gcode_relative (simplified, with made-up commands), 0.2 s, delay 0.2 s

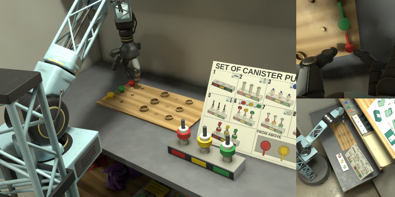R 797 60 921, -1 -1 -100, 56 83 -2, 45, tips 0 -35 176, 30 125 157, 0 33 178, -30 124 158. Camera -602 -660 1637, 80 37 -48, 37 -92 -10

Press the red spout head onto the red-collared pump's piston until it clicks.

G91 G1 X0.8 Y0.2 Z-0.2 A0.0 B0.0 C0.0 S45.0
